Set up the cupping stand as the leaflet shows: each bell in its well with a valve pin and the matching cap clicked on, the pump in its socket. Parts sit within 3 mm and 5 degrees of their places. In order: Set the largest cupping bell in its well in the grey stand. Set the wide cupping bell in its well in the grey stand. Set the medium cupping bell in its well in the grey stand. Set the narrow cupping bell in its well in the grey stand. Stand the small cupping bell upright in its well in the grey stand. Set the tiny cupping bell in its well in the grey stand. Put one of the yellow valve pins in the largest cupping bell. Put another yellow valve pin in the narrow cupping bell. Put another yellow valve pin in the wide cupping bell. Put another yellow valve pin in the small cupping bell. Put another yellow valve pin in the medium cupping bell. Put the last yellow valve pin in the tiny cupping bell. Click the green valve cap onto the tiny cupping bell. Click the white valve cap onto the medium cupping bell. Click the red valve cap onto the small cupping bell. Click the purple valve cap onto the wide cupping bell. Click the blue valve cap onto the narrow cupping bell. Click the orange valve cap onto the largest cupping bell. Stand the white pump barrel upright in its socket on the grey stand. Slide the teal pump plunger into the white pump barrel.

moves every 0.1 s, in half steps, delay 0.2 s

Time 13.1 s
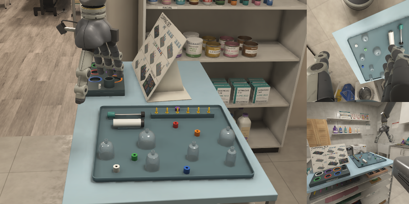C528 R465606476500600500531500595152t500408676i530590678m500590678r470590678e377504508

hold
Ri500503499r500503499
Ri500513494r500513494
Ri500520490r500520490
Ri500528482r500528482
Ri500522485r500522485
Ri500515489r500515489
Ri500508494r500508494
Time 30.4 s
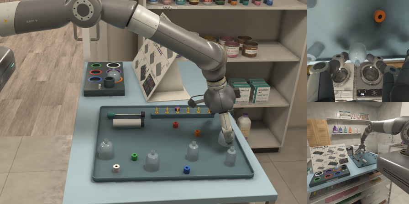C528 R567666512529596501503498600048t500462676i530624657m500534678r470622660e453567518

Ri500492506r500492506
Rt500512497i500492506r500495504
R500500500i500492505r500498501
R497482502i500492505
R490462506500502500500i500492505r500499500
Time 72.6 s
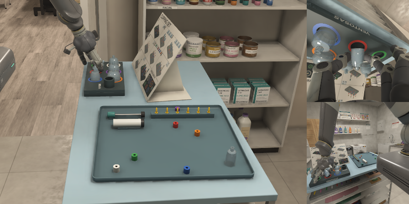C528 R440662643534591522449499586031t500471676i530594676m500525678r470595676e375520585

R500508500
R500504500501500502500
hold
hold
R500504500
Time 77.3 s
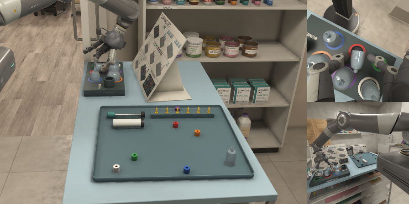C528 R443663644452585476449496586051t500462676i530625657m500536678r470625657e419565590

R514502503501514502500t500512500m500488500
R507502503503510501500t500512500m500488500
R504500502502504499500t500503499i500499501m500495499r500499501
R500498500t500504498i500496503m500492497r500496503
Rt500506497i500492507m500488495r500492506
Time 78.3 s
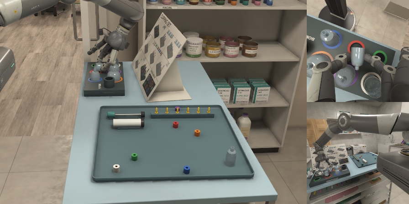C528 R445663646450585482459495591032t500470675i530614666m500526677r470615665e421566589

R499482498501504490500m500489497r500492505
R497484499504506481500i500498501r500492505
R497488499507508470500i500496502r500492504
R496488498506512465500i500495503r500494503
R494486499506512465500e441412493
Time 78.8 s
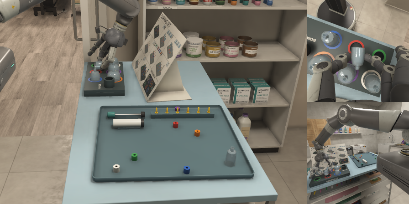C528 R445661646456589484461497592032t500471675i530606671m500526678r470605672e419557588

R493488500508510464500i500496502r500496502
R494490502507510462500
R492492503505512463500
R491494504506512465500i500498501r500497501
R489496505508510464500
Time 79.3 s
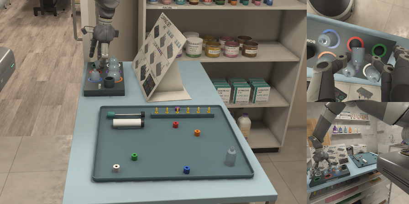C528 R445658646490599494473503596032t500471675i530600675m500526678r470597676e403535586

R489496505507510462500
R489498505505512463500
R489502505505512463500
R490502506504510462500
R490502506504510462500
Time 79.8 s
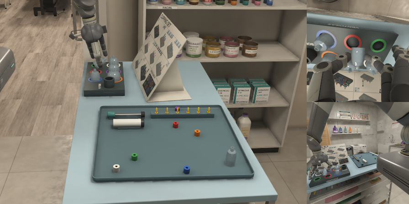C528 R443658647523597500486503599032t500471675i530598675m500526678r470594677e383525588

R490504506505510463500
R492504505504510466500
R493504504503508472500
R493506504501504480500
R498504504500502488500
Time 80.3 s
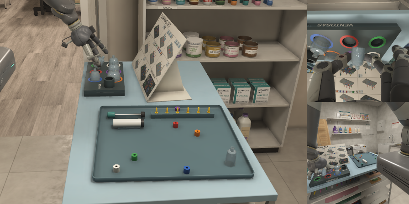C528 R441658649552585501497501600032t500471675i530598675m500526678r470594677e356530596

hold
hold
hold
R499506498
R500510500
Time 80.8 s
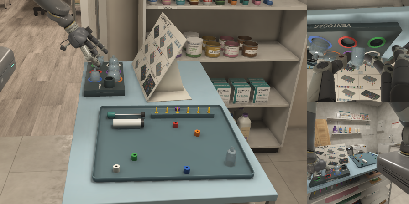C528 R440659649558581500499500600032t500471675i530598675m500526678r470594677e347536599

R498508501
R496504500
R492504498
R490506499
R490506499
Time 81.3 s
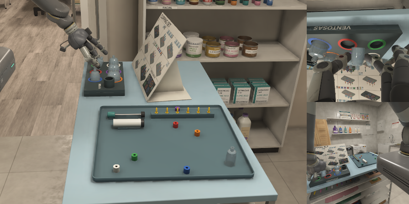C528 R440660649558581500499500600032t500471675i530598675m500526678r470594677e346537600

R490506499
R493504500
R493504500
R493504500
R494504499
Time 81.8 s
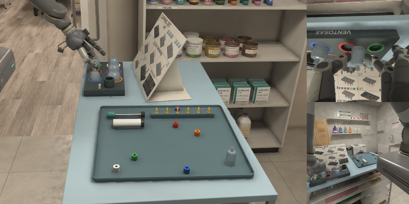C528 R437661649558581500499500600031t500471675i530598675m500526678r470594677e345537600

hold
R499502498
hold
hold
Rt500504499m500494498
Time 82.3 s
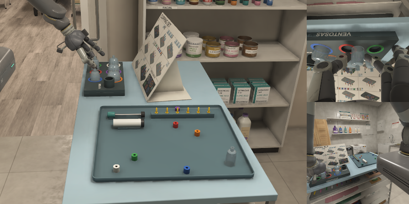C528 R436662649558581501499500600031t500471675i530598675m500526678r470594677e344537600

Rt500499500m500500501
Rt500498500m500502500
Rt500497500m500503500
Rt500496500m500504500
Rt500492500i500506497m500509500r500509496
Rt500492500i500519488r500519490
Rr500523486
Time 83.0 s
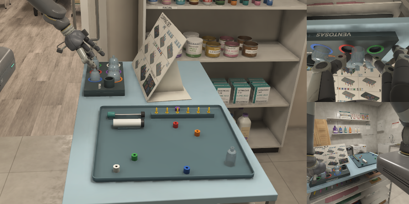C528 R436662649558581501499500600036t500469676i530598675m500528678r470594677e344537600

Ri500515489m500503500r500519487
Ri500511491r500512490
Rr500508493
R500498500i500506495r500505496
R500498500499498503500
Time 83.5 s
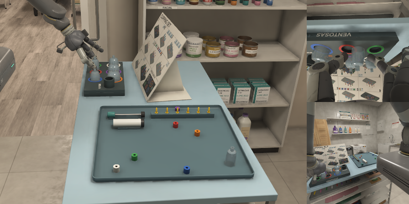C528 R436662649558581500499500600053t500461676i530617663m500537678r470618663e344538600

R502496499498494508500r500502499
R503498498497488514500
R503498498495480522500
R503496498493478526500e593454471
R506494498494476528500
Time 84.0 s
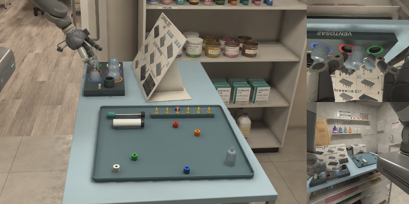C528 R436662649554584502493502600053t500461676i530624657m500537678r470625657e350534598

R503496501495476529500
R506496501493476530500
R506496501493476530500
R504496500493476530500
R504496500494478528500
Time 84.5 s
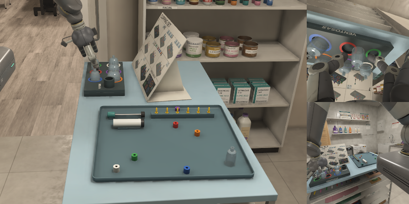C528 R437661649530595505470504595053t500461676i530624657m500537678r470624658e376524589

R506498501494478528500
R503500501495480525500
R503500501496486519500
R502498499497492514500
hold
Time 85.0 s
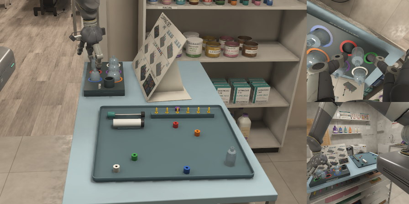C528 R437661649505600503449500586053t500461676i530624657m500537678r470624658e396526583

hold
hold
Rt500508500m500492500
R500500500t500512500m500488500
Rm500488500
Rt500501500m500499500
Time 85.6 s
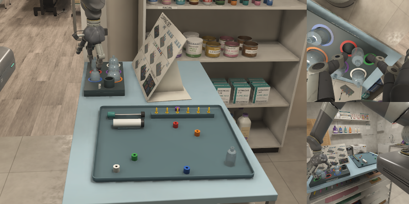C528 R437660649499600501446498584053t500461676i530624657m500537678r470624658e400528582

R500500500t500503499i500498502m500494498r500499500
Rt500507498i500493506m500488496r500496503
R499498498t500512497m500481494r500493506
R501490487t500512497i500492506m500484495r500493505
R504484476i500492506r500494504
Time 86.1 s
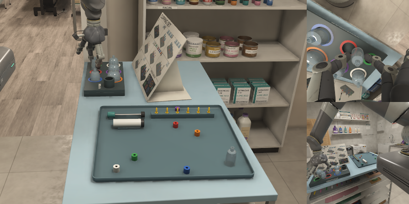C528 R437661649499600501446498584034t500469675i530624658m500527678r470622660e400528582

R506488465i500492506r500495504
R507498462i500492505m500484495r500492505e496484483
R504502476t500511497i500492505r500492505
Ri500492505r500495503
Ri500492505r500495503
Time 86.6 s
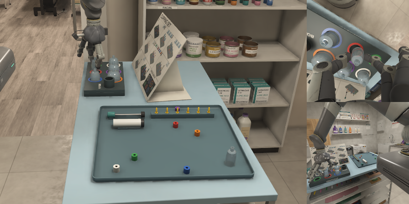C528 R438658642499600502446498584031t500471675i530611668m500525677r470610669e400524578

Ri500492504r500496502
hold
R500504500495500496500
R501508502490500492500i500496501r500497501
R499514503492500495500
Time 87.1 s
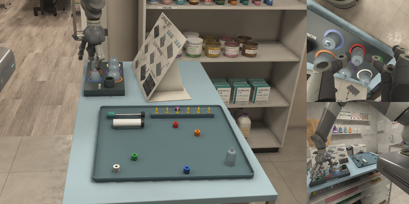C528 R438659641499600501446498584031t500471675i530598675m500525677r470601674e400524578

R498516501r500497501
R502516499r500496501
R500514500
R500510500
hold
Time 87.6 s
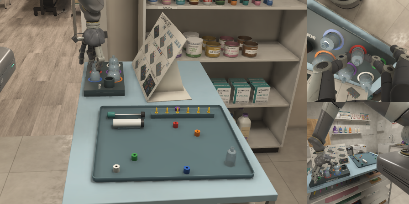C528 R439662642502600497446504584031t500471675i530594676m500525677r470597675e398527582

hold
Rt500508498m500488497
R499500498t500503499m500496499
R499498498t500499500m500501500
R500494500t500498500m500502500
R500476500t500496500m500503500
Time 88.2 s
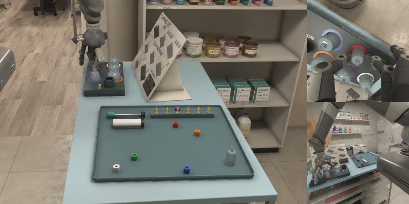C528 R439663642502600497446504584031t500471675i530594676m500526678r470594676e398527582

R504456495t500495500m500503500
R515436479501502497500t500487500i500514493m500512500r500513493
R531428459502504496500t500488500i500520489m500513500r500517491
R548442438504506495500t500490500m500511500r500521488
R559464422501506494500i500518488m500506500r500515491
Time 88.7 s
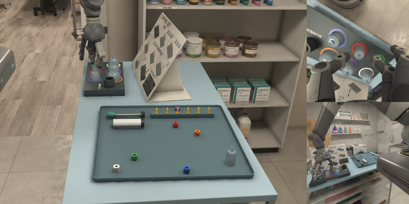C528 R440654640503600497447504585043t500465676i530597675m500531678r470596675e397522578

R565484416501506494500i500511492r500512492
R565494416502506496500i500509493r500509493
R565500413502506496500i500504496
R568500414503506493500r500503497e517488468
R566502415503506493500e517492470
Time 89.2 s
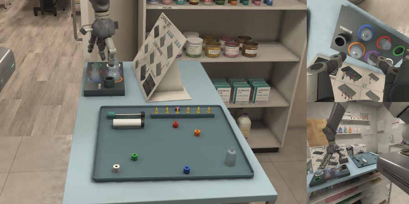C528 R456645619508600500452504587063t500456676i530622660m500542678r470621660e399513564

R566502415501506494500
R567502412501506494500
R567502412503506493500
R564502414504506495500
R564502414504506495500
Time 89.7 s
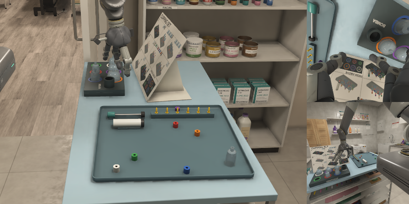C528 R475646595513599502457504590063t500456676i530624657m500542678r470624657e405511554

R566502415503504493500
R566502415501504494500
R566502415501506494500
R566502415503506493500
R565504413503506493500
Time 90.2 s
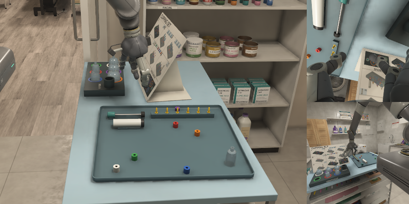C528 R492646574517598504461503592063t500456676i530624657m500542678r470624657e413511542

R565502413503506493500e530516462
R566502415503506493500e530518462
R566502415503506493500e531520456
R565502413503506493500
R564502414503506493500
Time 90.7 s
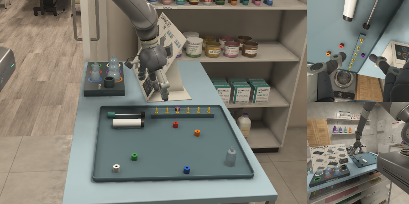C528 R512647548523597506467502594063t500456676i530624657m500542678r470624657e422516531

R565502416503506493500
R566502415503506493500
R565502413503506493500
R565502413503504493500
R565502413503504493500
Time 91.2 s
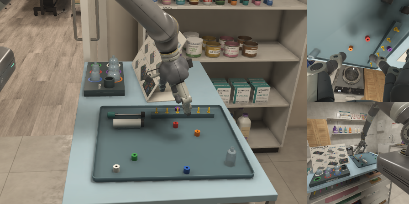C528 R531648524528596507473501596063t500456676i530624657m500542678r470624657e431524517

R566502415503506493500
R566504415503506493500
R565506416503506493500e529558460
R563508417503506493500e528564463
R560510423503506493500e526570462
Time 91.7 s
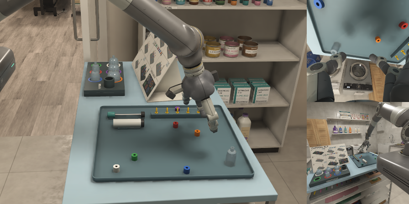C528 R550649500533594508477500597063t500456676i530624657m500542678r470624657e440537504

R547516439503504493500e521564470
R529520460501502494500
R514512481500502496500
hold
hold
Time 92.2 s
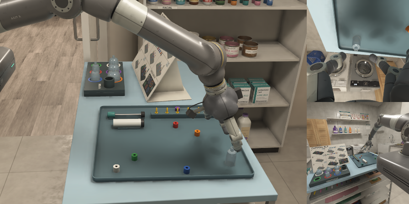C528 R563652482537592509481498598063t500456676i530624657m500542678r470624657e447555495

R498500501
R500504500t500504500m500496500
R501520502t500512500m500488500
R499536503
R499544503t500512500m500488500
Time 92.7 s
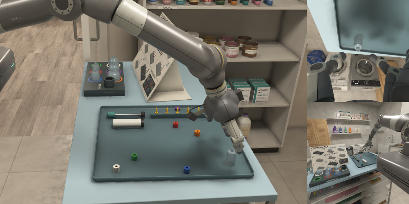C528 R564653481538592509482498598063t500456676i530624657m500542678r470624657e447555495

R498542501t500512500m500488500
R500534500500500500500t500512500m500488500
R500530500t500502500m500497500
R500522500t500506498i500496503m500492497r500496503
R498516501t500509497i500494505m500486495r500493506
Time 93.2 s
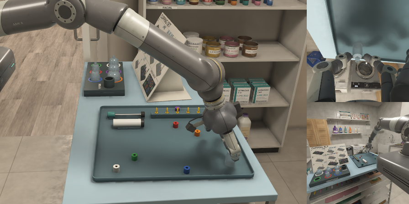C528 R564663482538592509482498598028t500472676i530624657m500524678r470624657e449561494

Rt500512496i500492506m500482494r500492506
Ri500492506r500492506
Ri500492506m500484495r500492506
Ri500492505r500492505
R498504501i500492505r500492505
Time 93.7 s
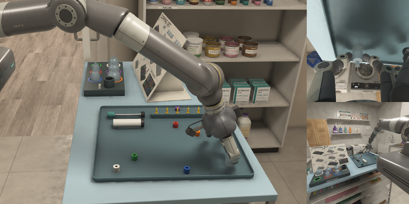C528 R564666482538592509482498598025t500474675i530618662m500522677r470617663e449563494

R494488506i500492505r500492505
R485470517i500493504r500492505
R467462540500496500500i500494504r500492504
R446464563500492500500i500494504r500491504
R434474575501492502500i500494503r500492504
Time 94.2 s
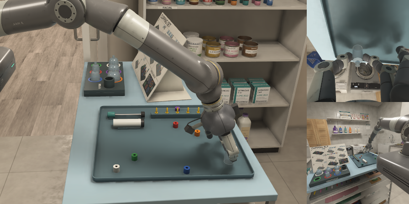C528 R563663483538592509482498598025t500474675i530605670m500522678r470605671e448558495

R430480580501492502500i500493504
R430486583501490502500
R429486581499490503500
R429488581499492503500
R431488582501492502500
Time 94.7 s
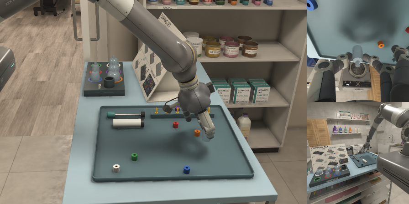C528 R545657504538592512474498597025t500474675i530597675m500522678r470595676e439536500

R431488582501492502500
R430486580500490500500
R430488583500490500500e465458542
R431488582501492502500
R432488584499492503500
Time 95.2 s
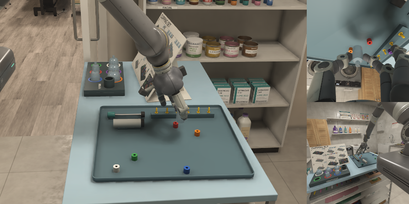C528 R525653526537592515466499594025t500474675i530595676m500522678r470594676e429521509

R432488584499492503500
R434488585501490502500
R436488586500490500500
R436488586500492500500
R435488587501492502500
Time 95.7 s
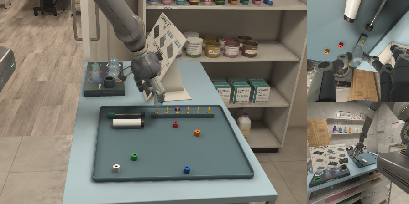C528 R508650547535592517460498592025t500474675i530595676m500522678r470594676e419512520

R436488586499490503500
R439488587498490501500
R441486590500492500500
R440486591501492502500
R440486588501492502500
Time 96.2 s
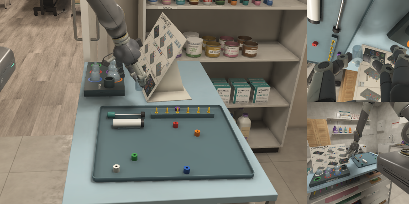C528 R489646574533592520451499587025t500474675i530595676m500522678r470594676e409506534

R440488588500492500500
R442488592500490500500e456496554
R445488592500490500500e458498553
R446486594500492500500e461500546
R447488591500492500500
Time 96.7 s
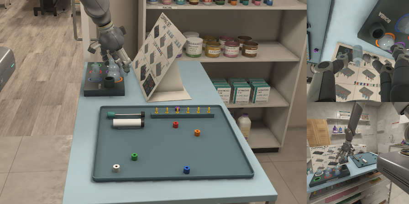C528 R472643599531592523444498583025t500474675i530595676m500522678r470594676e397503547

R448488593500490500500
R446486594500490500500
R446486594500492500500
R448488593500492500500
R448492593500492500500
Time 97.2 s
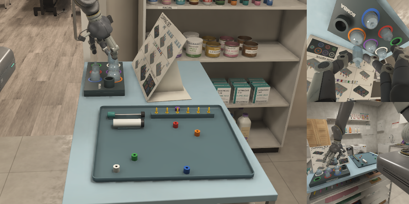C528 R457639625529592526437498578025t500474675i530595676m500522678r470594676e387504559

R448498593502492499500
R448516590502490499500e477528553
R451538583500490500500
R463564564500492500500
R478578543503492501500
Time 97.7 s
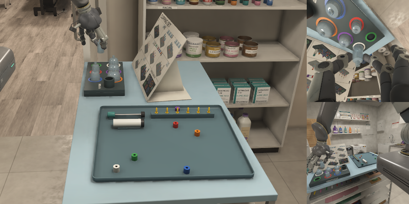C528 R442639651527592528431499573025t500474675i530595676m500522678r470594676e380510572

R489572519503494501500
R498554504502496499500
R500528500
hold
hold
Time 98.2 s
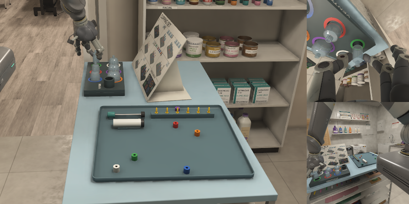C528 R436656661526592529427499569025t500474675i530595676m500522678r470594676e381521585

hold
R501504497501500502500
R501508497
R501514497501500502500
R502516499
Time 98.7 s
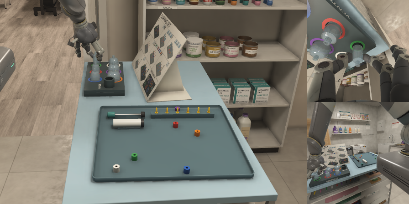C528 R436658661525592530427498568025t500474675i530595676m500522678r470594676e382521585

R502518499
R500516500
hold
R500502500
hold
